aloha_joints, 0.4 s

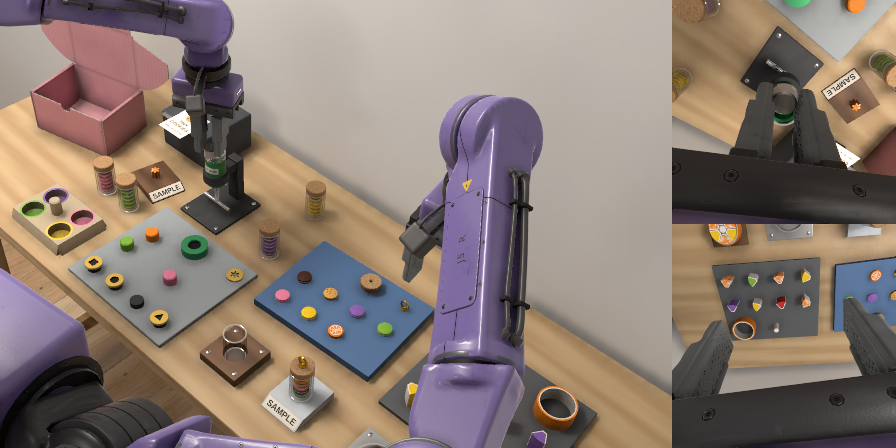R joints 147 70 58 99 57 140 154, 440 -388 308, 0 0 -100, 0 100 0, 94. L joints 130 4 31 69 -3 -82 72, 595 105 166, -1 -1 -100, -34 94 -1, 21. Torso joints 687. Base. Camera -163 -599 983, 62 38 -69, 57 -82 7
[2.270, 0.066, 0.536, 1.196, -0.050, -1.433, 1.259, 0.22, 2.560, 1.222, 1.018, 1.735, 0.997, 2.449, 2.681, 1.00, 0.687, 0.000, 0.000, 0.000]

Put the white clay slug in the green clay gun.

[2.199, 0.060, 0.524, 1.061, -0.034, -1.491, 1.222, 0.20, 2.560, 1.222, 1.017, 1.735, 0.997, 2.450, 2.681, 1.00, 0.687, 0.000, 0.000, 0.000]
